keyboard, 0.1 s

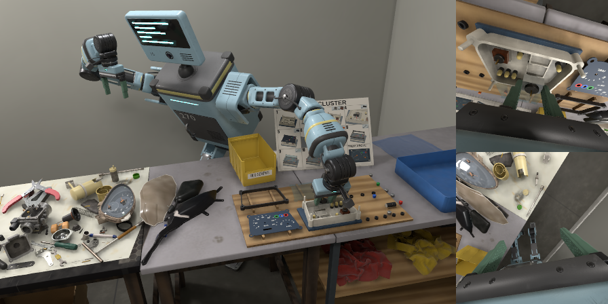R -505 417 1419, 0 100 0, -81 0 59, 110. L 281 715 981, -7 88 46, -99 0 -15, 39. Base. Camera 792, -3 46 89, 100 7 0

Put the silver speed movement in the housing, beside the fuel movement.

L> a1 f6 s1 x10
